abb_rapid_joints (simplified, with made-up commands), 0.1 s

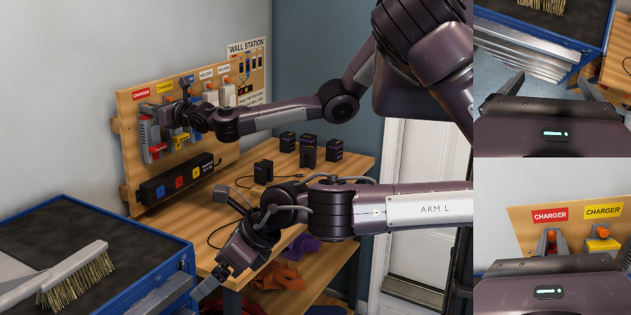R joints 30 4 -30 58 38 -7 18, 770 -204 350, 96 -26 -1, -26 -96 0, 16. L joints -42 3 22 129 -31 -43 22, 362 305 219, 65 -1 -76, 0 -100 1, 110. Torso joints 945. Base. Camera 68 941 719, 33 -87 -37, -94 -34 -3
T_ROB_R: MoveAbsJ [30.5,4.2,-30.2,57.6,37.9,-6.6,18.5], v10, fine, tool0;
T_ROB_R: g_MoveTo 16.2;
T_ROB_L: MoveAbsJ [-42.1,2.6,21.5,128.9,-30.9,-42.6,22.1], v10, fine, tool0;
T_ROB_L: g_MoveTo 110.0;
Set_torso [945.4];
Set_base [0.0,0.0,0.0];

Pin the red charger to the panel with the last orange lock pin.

T_ROB_R: MoveAbsJ [32.4,3.6,-29.7,54.5,37.1,-5.7,19.2], v150, fine, tool0;
T_ROB_R: g_MoveTo 0.2;
T_ROB_L: MoveAbsJ [-41.7,2.7,21.3,128.6,-30.8,-43.0,22.1], v20, fine, tool0;
Set_base [0.1,0.0,0.0];
